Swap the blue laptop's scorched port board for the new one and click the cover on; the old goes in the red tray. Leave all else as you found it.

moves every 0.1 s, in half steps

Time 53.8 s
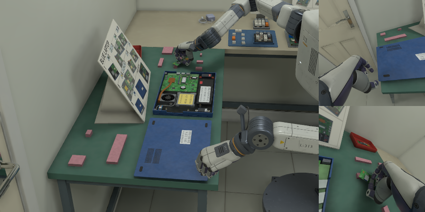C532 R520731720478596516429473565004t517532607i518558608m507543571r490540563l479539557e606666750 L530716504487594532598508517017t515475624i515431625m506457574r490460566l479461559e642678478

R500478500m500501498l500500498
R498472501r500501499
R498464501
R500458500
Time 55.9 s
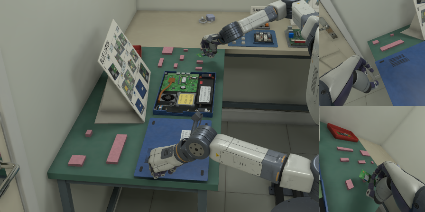C532 R549719714484596522452473583004t518532607i518559608m507544569r490541562l478540556e644665719 L496716505497594535599508488017t515475624i515431625m506457574r490460566l479461559e596678447

B501514487
R500504504500500500500
R500504504
hold
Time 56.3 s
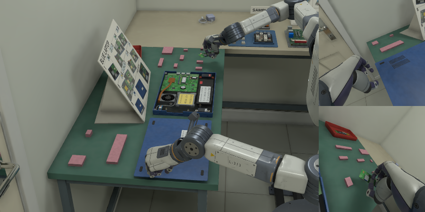C532 R552720714484596522454473584004t518532607i518559608m507544569r490541562l478540556e646665716 L494716506497594535599508485017t515475624i515431625m506457574r490460566l479461559e592678445

hold
hold
hold
hold
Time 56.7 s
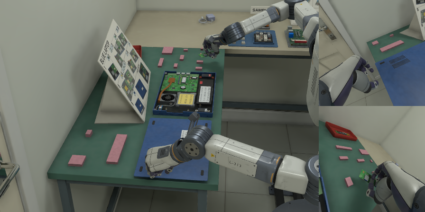C532 R552720713484596522453473584004t518532607i518559608m507544569r490541562l478540556e646665716 L494716505497594535599508485017t515475624i515431625m506457574r490460566l479461559e592678445

hold
hold
R500500500
R500500500
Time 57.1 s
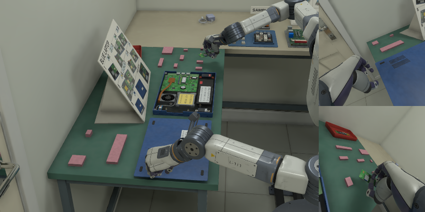C532 R552720713484596522453473584004t518532607i518559608m507544569r490541562l478540556e646665716 L494716505497594535599508485017t515475624i515431625m506457574r490460566l479461559e592678445

R496498491498502501500
R491498478496502502500
R479494450491504504500
R469492424484508504500
